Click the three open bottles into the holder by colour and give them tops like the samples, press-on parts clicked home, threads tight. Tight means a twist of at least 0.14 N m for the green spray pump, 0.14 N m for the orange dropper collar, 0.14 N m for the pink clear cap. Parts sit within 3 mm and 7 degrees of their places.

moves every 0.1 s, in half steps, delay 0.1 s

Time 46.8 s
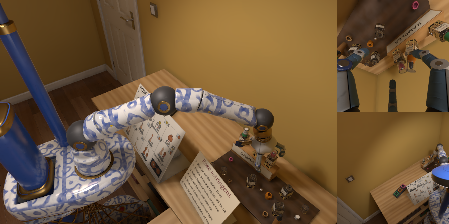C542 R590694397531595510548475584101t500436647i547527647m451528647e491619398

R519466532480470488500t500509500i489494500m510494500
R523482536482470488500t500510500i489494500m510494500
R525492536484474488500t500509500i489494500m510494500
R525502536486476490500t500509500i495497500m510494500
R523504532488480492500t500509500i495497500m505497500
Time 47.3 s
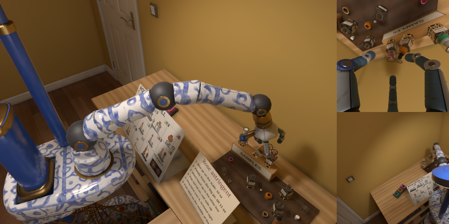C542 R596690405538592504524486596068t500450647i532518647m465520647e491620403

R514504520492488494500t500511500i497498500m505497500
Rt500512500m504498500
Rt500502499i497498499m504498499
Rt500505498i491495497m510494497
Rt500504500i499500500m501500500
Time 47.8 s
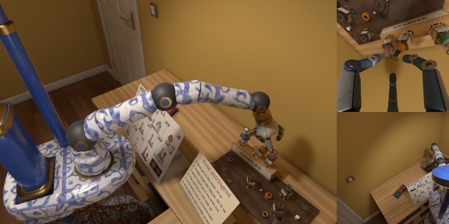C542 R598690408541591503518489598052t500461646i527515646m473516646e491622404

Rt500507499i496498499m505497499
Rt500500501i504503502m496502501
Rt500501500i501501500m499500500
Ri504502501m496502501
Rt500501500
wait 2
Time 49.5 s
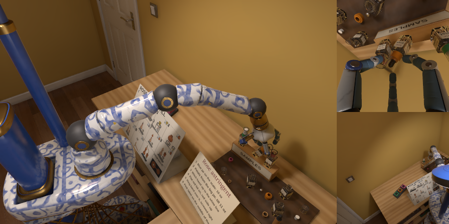C542 R598700411541591503518489598051t500467646i529517647m471516647e493626407

R498502512
R498500512
R498500512
R498500512
R496500510
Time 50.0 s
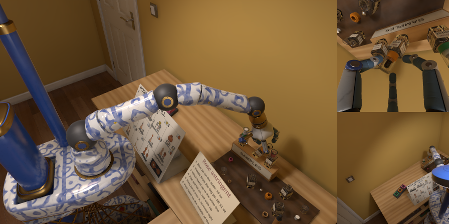C542 R598700414541591503518489598051t500467646i529517647m471516647e492626409

R494498510
R494498510
R492498510
R492500510
R492498510
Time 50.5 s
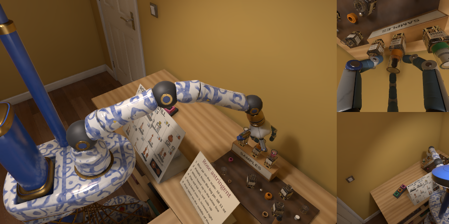C542 R596700417541591503518489598051t500467646i529517647m471516647e491624411

R492500510
R492500510
R492500510
R492500508
R494498506
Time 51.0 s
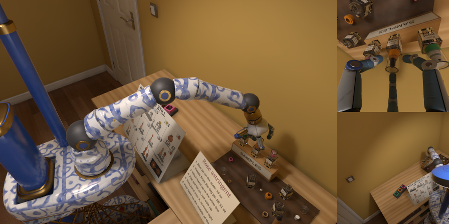C542 R594700419541591503518489598051t500467646i529517647m471516647e490621413

hold
hold
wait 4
R500480500t500494500i505503500m495503500
R500458500t500489500i510506500m490506500
R500442498t500484500i514508500m486508500
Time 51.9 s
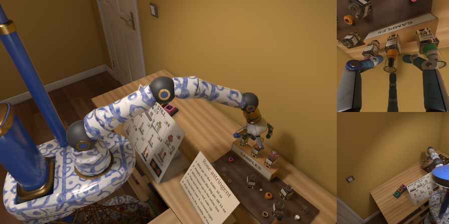C542 R594698420541591503518489598056t500464646i531518647m469518647e489620413

R498444496t500483500i516509500m484509500
R496456482506510504500t500482500i516509500m483510500
R491472464512520508500t500482500i516509500m483510500
R489486446516528512500t500482500i516509499m484510499
R487498438520532514500t500485500i516510499m484509499
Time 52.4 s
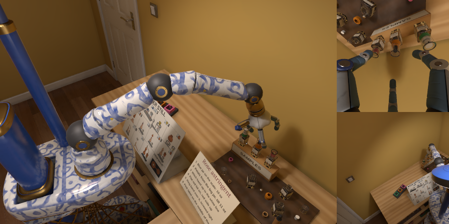C542 R592687414538593504528484595110t500437647i554531647m445531647e488616408

R487510440520532514500t500486500i515509499m486508499
R489518444520530514500
R493526450516526512500t500493500i504502500
R495532458512522508500t500497500
R497538466510518506500
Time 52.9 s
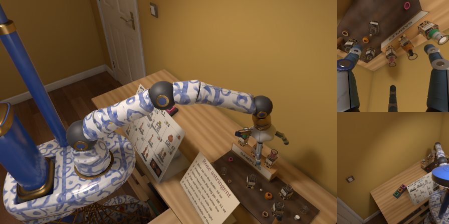C542 R590691400529595511554474580142t500418647i571541646m429541646e491619399

R498534474508514506500
R500522486506508504500
R500508496
hold
R500498500
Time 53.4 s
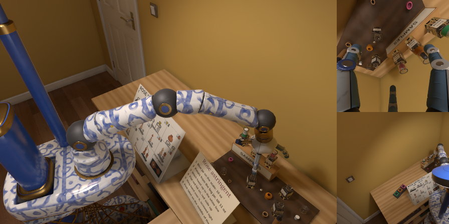C542 R589697396527595514561472574142t500418647i571541646m429541646e492622396

Rt500492496
Rt500490494
Rt500491495
hold
hold
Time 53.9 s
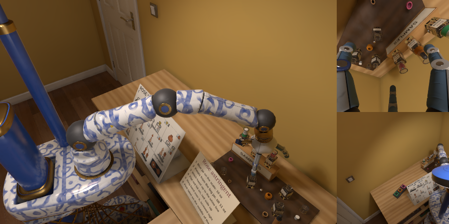C542 R589697396527595514561472574142t500407641i571541646m429541646e492622396

hold
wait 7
R500526500
R500554500
R502572498
R502576498
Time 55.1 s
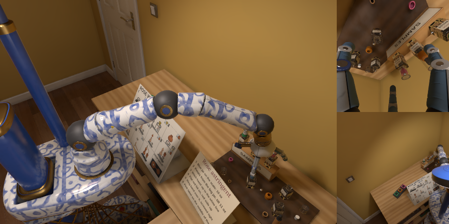C542 R589706396527595514561472574142t500407641i571541646m429541646e494626396

R502576498498498500500
R500576498e512540504
R500568498e510538504
R500558500500500498500e510532502
R500544500
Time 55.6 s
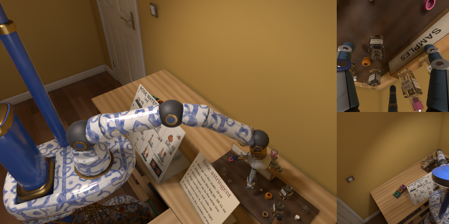C542 R590724395527595513560473575142t500407641i571541646m429541646e497636396

R500536500
R498528502
R496522506500502500500
R492512512500504500500
R490504518500504500500
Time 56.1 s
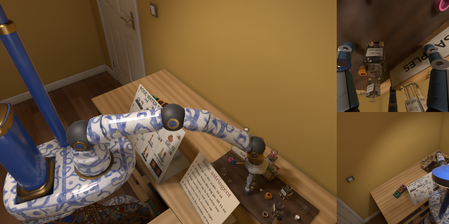C542 R589731396528595513561473574142t500407641i571541646m428541646e497638397

R488498522m501500501
R486498524m506501503
R484498526500500500500m515502506
R483498528500500500500m521502507
R481498530
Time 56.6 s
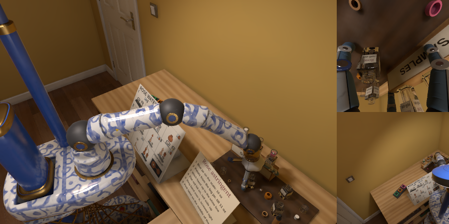C542 R586731400528595512564472572142t500407641i571539647m417542641e496634400

R481500532i501503500m523500509
R486502522i501504500
R494502512i500505500
Ri499506499
Ri498507499
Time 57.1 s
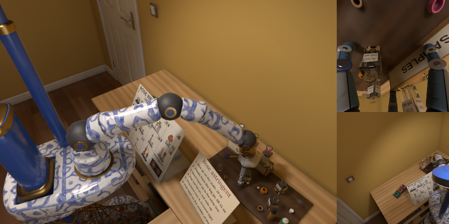C542 R584731404528595512563472572142t500408641i572540647m424544645e495631403

hold
hold
hold
hold
R494502514500500502500
R488504522
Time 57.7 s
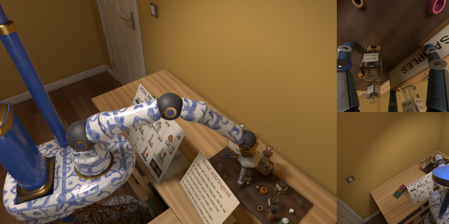C542 R584731404528595512563472572142t500408641i571541647m423545644e495631403

R486506526500502502500i500500499
R485506530
R481506534500500500500i501500498
R475506538500500500500i502503497
R473504538i502505497
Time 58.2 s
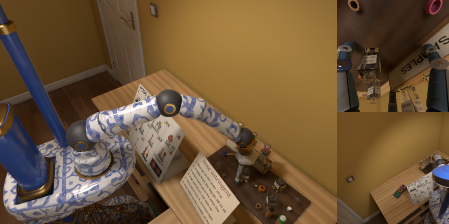C542 R581731408529595512565472571142t500407641i571538646m420545643e493628406

R473504540500500502500i502508498
R473504540
R475504540
R475504540500500502500i499504502
R475504540i496503503
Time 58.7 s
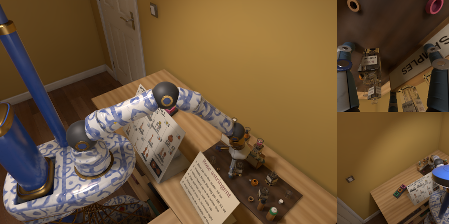C542 R576731416529595511566472570142t500407641i571539646m421547643e491623411

R473504540500502502500i495505502
R473504540i495507500
R473504540i496510498
R475504538498500502500i497511496
R482504526
